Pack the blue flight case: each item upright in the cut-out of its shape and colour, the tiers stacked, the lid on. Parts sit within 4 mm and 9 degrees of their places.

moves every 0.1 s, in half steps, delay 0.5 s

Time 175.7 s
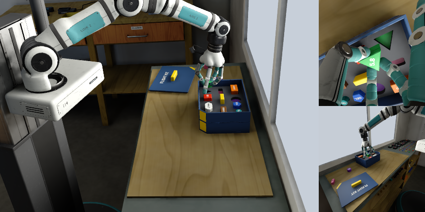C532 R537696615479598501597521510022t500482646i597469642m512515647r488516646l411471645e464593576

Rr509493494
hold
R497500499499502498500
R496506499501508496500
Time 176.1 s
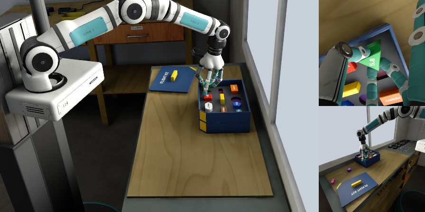C532 R537700618479598502597520511022t500482646i597469642m512515647r488516646l411471645e465598578

R496510499501510497500
R497508499
R497508499
R496510499
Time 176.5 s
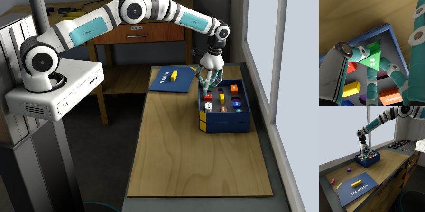C532 R537701618480598502597520510022t500482646i597469642m512515647r488516646l411471645e465597578

R496512499
R496512499
R496508499
hold
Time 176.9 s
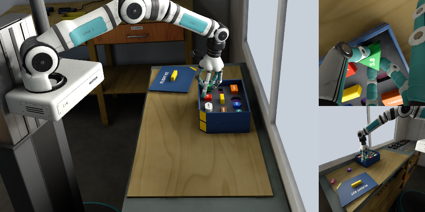C532 R537703618481598503598519506022t500482646i597468642m512515647r488516646l411471645e465598578

R497498499499500498500
R497496499
hold
Rt500506497i501500499m494494496r505497498
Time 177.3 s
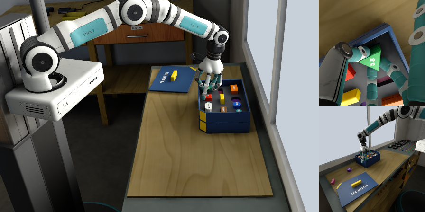C532 R537706618481598503598519506022t500482646i597468642m512515647r488516646l411471645e465599578

Rt500501500i501500500m500499500r500499500
Rt500499500m500501500r500501500
Rm500501500r500501500
Rt500499499m500501499r500501499
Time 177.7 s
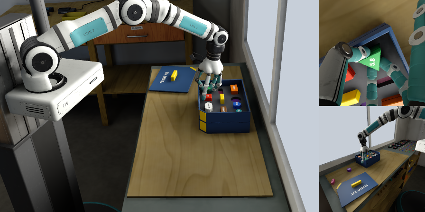C532 R537706618481598503598518506022t500481646i597469642m512515647r488516646l411471645e465599578

Rm500501499r500501499l498500499
Rt500496499m502503499r498503499
Rt500495500r498504500
Rt500495501r498503500
Rt500495501r500500501
